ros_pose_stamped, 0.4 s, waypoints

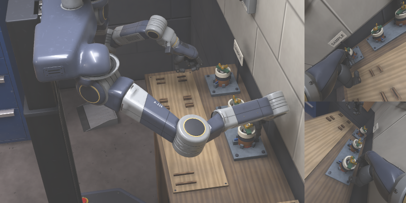R 581 -157 99, 0 0 -100, 3 100 0, 27, tips 15 19 125, 14 80 125, 7 43 74, -10 40 66, -21 39 60. L 419 181 120, 0 -1 -100, -100 -2 0, 12, tips 18 -28 106, 18 -66 108, 6 -43 74, -10 -40 66, -21 -39 59. Base. Camera 112 -1357 1299, 8 76 -64, 99 -14 -5
right_pose: {position: {x: 0.5808, y: -0.1566, z: 0.0992}, orientation: {x: -0.017, y: -1.000, z: -0.002, w: 0.002}}
right_gripper: {position: 0.0271}
right_thumb: {thumb_x: 0.0151, thumb_y: 0.0194, thumb_z: 0.1247}
right_index: {index_x: 0.0140, index_y: 0.0800, index_z: 0.1254}
right_middle: {middle_x: 0.0065, middle_y: 0.0431, middle_z: 0.0739}
right_ring: {ring_x: -0.0099, ring_y: 0.0402, ring_z: 0.0661}
right_little: {little_x: -0.0211, little_y: 0.0391, little_z: 0.0597}
left_pose: {position: {x: 0.4189, y: 0.1809, z: 0.1201}, orientation: {x: 0.713, y: -0.702, z: 0.003, w: 0.001}}
left_gripper: {position: 0.0119}
left_thumb: {thumb_x: 0.0175, thumb_y: -0.0278, thumb_z: 0.1064}
left_index: {index_x: 0.0176, index_y: -0.0660, index_z: 0.1080}
left_middle: {middle_x: 0.0064, middle_y: -0.0434, middle_z: 0.0742}
left_ring: {ring_x: -0.0095, ring_y: -0.0404, ring_z: 0.0659}
left_little: {little_x: -0.0213, little_y: -0.0392, little_z: 0.0594}
base: {forward: 0.0000, left: 0.0000, turn_left: 0.000}

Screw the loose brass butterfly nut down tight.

right_pose: {position: {x: 0.5595, y: -0.1621, z: 0.0998}, orientation: {x: 0.056, y: -0.998, z: 0.001, w: 0.001}}
right_gripper: {position: 0.0226}
right_index: {index_x: 0.0152, index_y: 0.0703, index_z: 0.1245}
right_middle: {middle_x: 0.0065, middle_y: 0.0431, middle_z: 0.0741}
right_ring: {ring_x: -0.0099, ring_y: 0.0402, ring_z: 0.0665}
right_little: {little_x: -0.0210, little_y: 0.0392, little_z: 0.0600}
left_pose: {position: {x: 0.4185, y: 0.1807, z: 0.1203}, orientation: {x: 0.712, y: -0.702, z: 0.004, w: 0.002}}
left_gripper: {position: 0.0126}
left_index: {index_x: 0.0174, index_y: -0.0656, index_z: 0.1079}
left_middle: {middle_x: 0.0064, middle_y: -0.0434, middle_z: 0.0744}
left_ring: {ring_x: -0.0095, ring_y: -0.0402, ring_z: 0.0657}
left_little: {little_x: -0.0207, little_y: -0.0392, little_z: 0.0589}
base: {forward: -0.0001, left: -0.0002, turn_left: 0.000}
